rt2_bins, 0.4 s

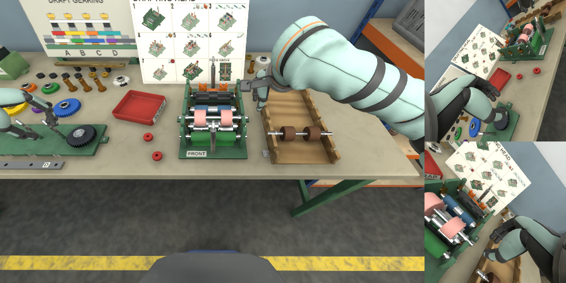R 527 -117 156, 0 0 -100, 100 0 0, 22, tips 13 22 105, 18 56 106, 3 57 106. L 412 346 191, 0 -1 -100, -91 42 0, 27, tips 13 -20 104, 18 -59 105, 3 -59 106. Base. Head 0 42. Camera 197 1 461, 56 0 -83, 0 -100 0

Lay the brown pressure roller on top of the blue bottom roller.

0 122 43 125 129 127 128 184 128 128 128 128 128 128 128 128 128 128 128 128 128 128 128 170 128 128 128 128 128 128 128 128 128 128 128 128 128 128
